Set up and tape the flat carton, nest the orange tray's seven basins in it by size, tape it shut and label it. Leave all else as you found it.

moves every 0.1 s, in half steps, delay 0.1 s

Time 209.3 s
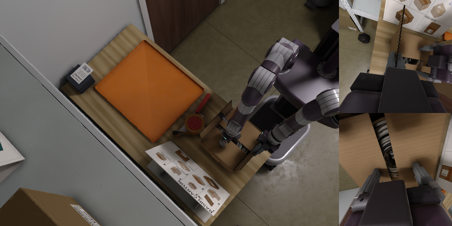C572 R547931345497600497429495430094e569813374 L573914322445577467431480569007e628805347

hold
hold
hold
L508490504
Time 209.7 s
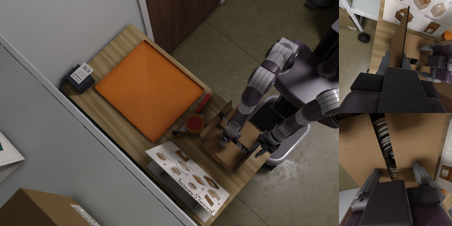C572 R547931345497600497429495430094e569813374 L573914322445577468431480569030e628804347

L527462516498500500500
L545438525494502498500
L547440515486504499500
L538460496478508505500
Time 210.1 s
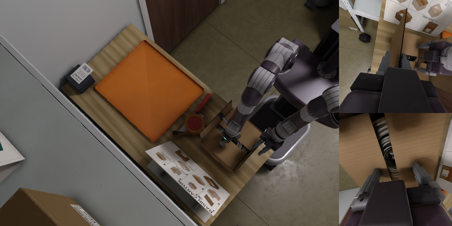C572 R547931345497600497429496430094e569813374 L578905325445577466432482571030e637796351

L529478482471512508500
L524486473469514510500
L522488471469516510500
L519496477471518508500
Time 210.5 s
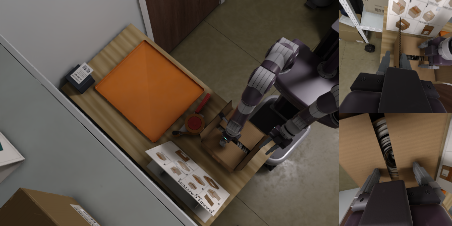C572 R547931345497600497429496430094e569813374 L584901321438566458439493579030e639797350

L505522490482526507500
L490544507494530504500
L470546528500524500500
L457536544500514500500
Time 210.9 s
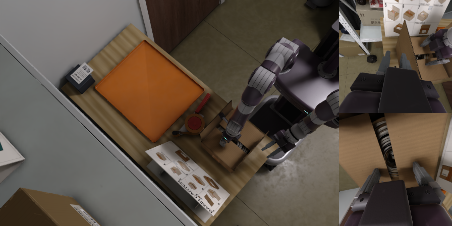C572 R547931345497600497429496430094e569813374 L584907320428559463454500589030e634805345

L449526555
L446524561
L449534559
R504496506 L455540554
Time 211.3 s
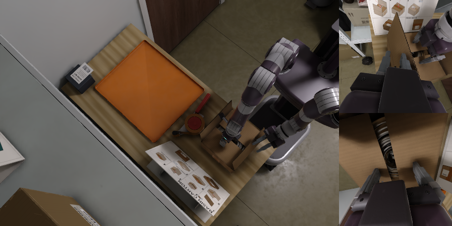C572 R547931345497600497429496430094e569813374 L573912330427558465457500590029e625812354

R498466506498500500500 L474528535
R492434506 L489508517
R488414505496500502500
R484412507496500502500 L498504506
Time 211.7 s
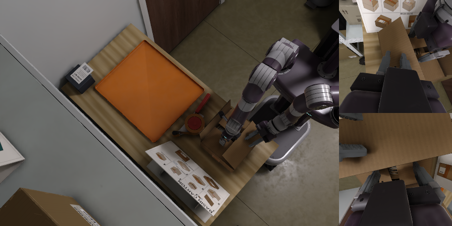C572 R545922345497600496429495430094e572806380 L568917336427558465457500590029e622815357

R467410512 L489524513
R451410519500500500500 L483544519
R439418525 L483550519
R434432528 L489544513
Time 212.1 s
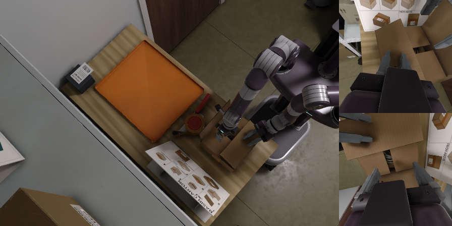C572 R538904348495600494429492430094e572797389 L566923338426558465457500590029e617822359

R430456536 L495528510
R427484544 L502512504
R431502544
R440514539
